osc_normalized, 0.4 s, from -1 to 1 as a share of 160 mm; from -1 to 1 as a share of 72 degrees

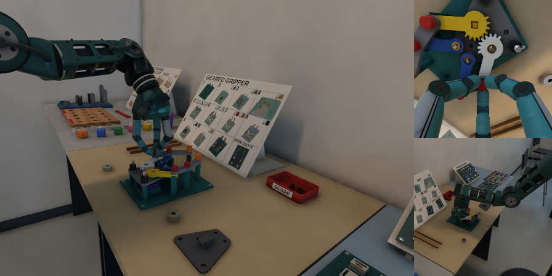R 550 117 85, 6 0 -100, -47 88 -3, 9, tips 0 -13 152, 10 6 152, -12 7 153. Base. Camera 333 -452 318, 53 79 -31, 84 -53 7

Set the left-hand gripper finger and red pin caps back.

[0.008, -0.011, -0.003, 0.012, 0.019, -0.001, 1.00, 0.000, 0.000, 0.000, 0.000, 0.000, 0.000, 0.000, 0.000, 0.000, 0.000, 0.000, 0.000]
